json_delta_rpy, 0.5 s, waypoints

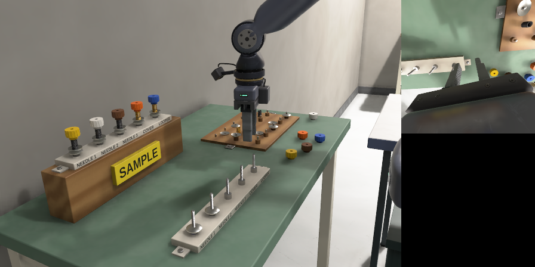R 479 140 88, 0 1 -100, 21 -98 -1, 35. Base. Camera 123 930 410, 50 -80 -35, -86 -51 -5

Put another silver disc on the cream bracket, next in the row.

{"arm": {"position": {"x": 25.4, "y": -187.5, "z": -12.7}, "rotation": {"roll": -0.3, "pitch": -0.1, "yaw": 0.0}}, "base": {"forward": -0.1, "left": 0.0, "turn_left": 0.0}}
